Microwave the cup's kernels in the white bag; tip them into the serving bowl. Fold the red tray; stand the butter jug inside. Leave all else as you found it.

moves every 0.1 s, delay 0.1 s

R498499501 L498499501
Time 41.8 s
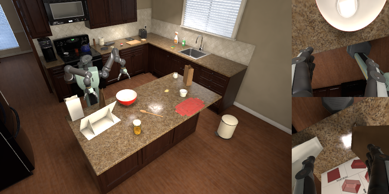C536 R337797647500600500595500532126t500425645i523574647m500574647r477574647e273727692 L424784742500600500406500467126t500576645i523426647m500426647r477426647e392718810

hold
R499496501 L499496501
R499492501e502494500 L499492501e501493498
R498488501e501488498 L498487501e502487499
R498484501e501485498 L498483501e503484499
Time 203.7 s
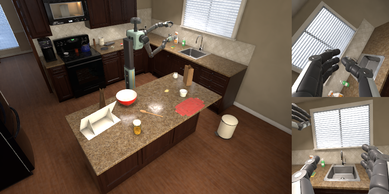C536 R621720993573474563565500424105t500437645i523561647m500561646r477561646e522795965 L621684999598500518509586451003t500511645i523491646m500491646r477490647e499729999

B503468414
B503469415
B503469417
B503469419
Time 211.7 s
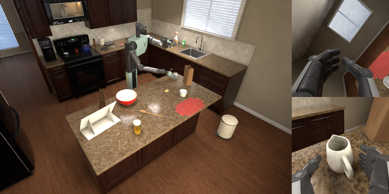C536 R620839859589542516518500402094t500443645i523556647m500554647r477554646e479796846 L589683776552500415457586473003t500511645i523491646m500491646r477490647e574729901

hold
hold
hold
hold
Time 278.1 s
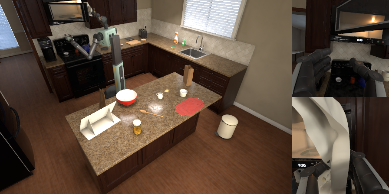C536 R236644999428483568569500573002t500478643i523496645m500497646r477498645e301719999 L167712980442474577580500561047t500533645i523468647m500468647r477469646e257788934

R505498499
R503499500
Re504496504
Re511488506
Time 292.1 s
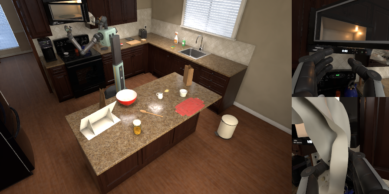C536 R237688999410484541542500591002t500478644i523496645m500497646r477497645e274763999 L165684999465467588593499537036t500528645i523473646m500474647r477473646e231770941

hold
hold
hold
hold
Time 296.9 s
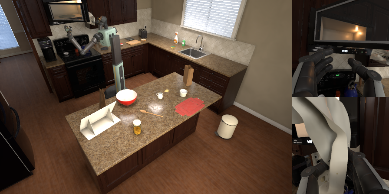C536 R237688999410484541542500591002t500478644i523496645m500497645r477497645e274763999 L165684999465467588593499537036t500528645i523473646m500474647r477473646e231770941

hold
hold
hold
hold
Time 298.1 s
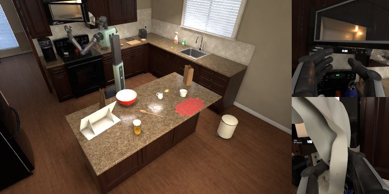C536 R237688999410484541542500591002t500478644i523496645m500497645r477497645e274763999 L165684999465467588593499537036t500528645i523473646m500474647r477473646e231770941

R513512518496507499500e504505491 L502497503
R522526536491514497500e512519495 L502494505500501501500
R526533545489517496500e525532514 L502493507
R530532549490519497500e539540537 L502493509500502500500
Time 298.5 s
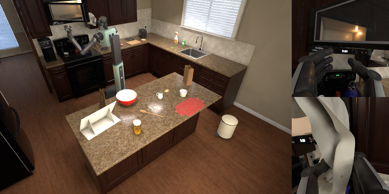C536 R241694999414489551550504586002t500478644i523497645m500497646r477497645e277767999 L165684999465467588593500537036t500528645i523473646m500474647r477473646e230770941

R541534556491524499500e540535531 L502492510501502500500
R550533558493528501500e531528506 L501490511501502500500
R554526551497528503500e532528495 L500489509501502501500
R553515541502526505500e538529498 L500490507501503501500
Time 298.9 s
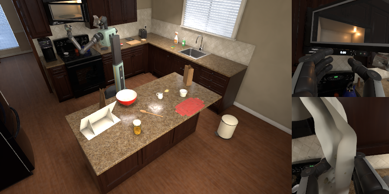C536 R258709999437500577577514563002t500478643i523497645m500498646r477498645e293782999 L164681999468467589594499534036t500528645i523473646m500474647r477473646e228767943

R550503531507523508500e545529502 L501490508501503500500
R543495523512518510500 L501490510500502500500
R534489514516512510500 L501490511500502501500
R520486505518505509500 L501490511501503501500
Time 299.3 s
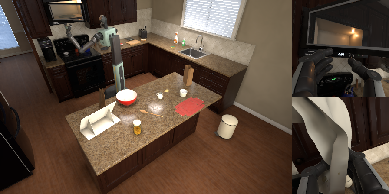C536 R279712999466487593592519536001t500479643i523497645m500498646r477498645e311794999 L164677999471466589595500530036t500528645i523473646m500474647r477473646e225764945

R496488496517497504500 L501490510501503500500
R476494490515490498500 L500490509500502500500
R466501486512486496500 L499491509500502500500
R464508482510483495500 L499491509501502500500
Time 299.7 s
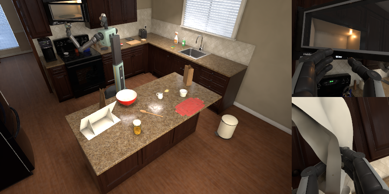C536 R280707999466463586590515541002t500479643i523496645m500498646r477499646e333801999 L164672999475465590596500526036t500528645i523473646m500474647r477473646e221760948

R463516479509481494500 L500490509501502500500
R463524476506478493500 L501490510500503501500
R466532473503477493500e545493515 L501490510500503501500
R467539469500475492500e544491515 L501490510501502500500
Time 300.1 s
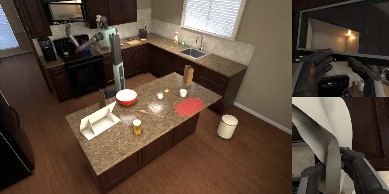C536 R262713999441457568575501566002t500478643i523496645m500498646r477498645e351801999 L163669999479464591597500523036t500528645i523473646m500474647r477473646e219757951

R470547466497474490500e541489514 L501490509501502500500
R476553464494474489500 L501490509501503501500
R483559462491474487500 L500490509
R490554465490477488500 L500491508500502500500
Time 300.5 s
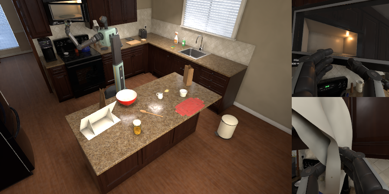C536 R247734999415469542545496589002t500478643i523496645m500497646r477498645e369797999 L163665999483463591598501519036t500528645i523473646m500474647r477473646e216753954

R497532480494486493500
L502498501
R501496501500500500500
hold
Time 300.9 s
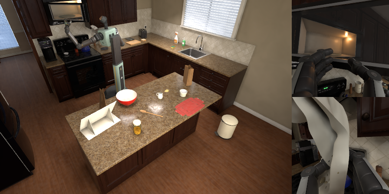C536 R244749999405482524524500597002t500478644i523497646m500497646r477496645e378793999 L162663999484463592599500517036t500528645i523473646m500474647r477473646e215751956

R501499500
hold
hold
R501498500 L502499498
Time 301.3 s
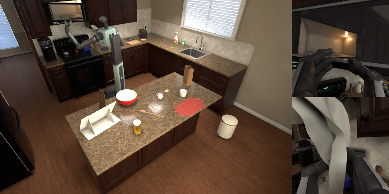C536 R244749999405482525525500597002t500478644i523496645m500497645r477497645e378793999 L162663999484463591599500517036t500528645i523473646m500474647r477473646e215751956

R500498500
hold
hold
hold
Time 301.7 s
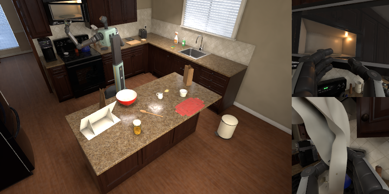C536 R243749999405482525525500597002t500478644i523496645m500497645r477497645e377793999 L162663999484463591599500517036t500528645i523473646m500474647r477473646e215751956

R501499499
L503499505500499500500
L506499518501497500500
L509499527501496500500
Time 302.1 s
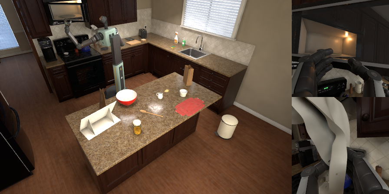C536 R243749999405482525525500597002t500478644i523496645m500497645r477497645e377793999 L162663999484463591598500518036t500528645i523473646m500474647r477473646e215751956

L509499528500496500500
L507499528500495500500
L507499532500494500500
L507499538500494500500
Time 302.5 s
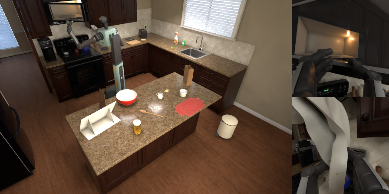C536 R243749999405482525525500597002t500478644i523496645m500497645r477497645e377793999 L165663999478462590597500524036t500528645i523473646m500474647r477473646e215754964

L505499545500493500500
L503499549500492500500
L501499549500492500500
L499499548500492499500
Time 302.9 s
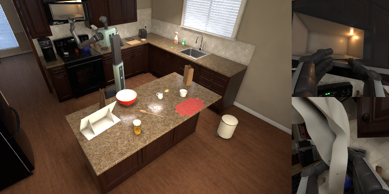C536 R243749999405482525525500597002t500478644i523496645m500497645r477497645e377793999 L166662999469462587594500534036t500527645i523473646m500474647r477473646e215755976

L496499546501492499500
L494499543501493500500
L492500539500493500500e503492527
L491500535500493500500
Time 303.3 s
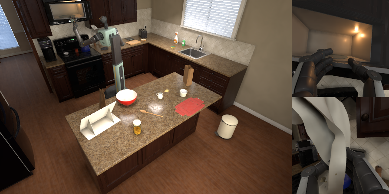C536 R243749999405482525525500597002t500478644i523496645m500497645r477497645e377793999 L164662999459462583590500544036t500528645i523473646m500474647r477473646e217754991

L491499531500494500500
L491499527500495500500
L491499522500496500500
L492500519500496500500
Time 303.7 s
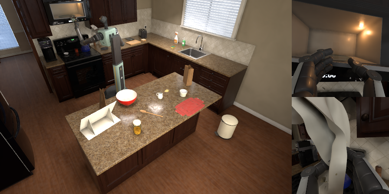C536 R243749999405482525525501597002t500478644i523496645m500497645r477497645e377793999 L160662999453463580586500551036t500528645i523473646m500474647r477473646e218750999

L492498517501496500500
L493499515501497500500
L494499512500497500500
L494499510500497500500
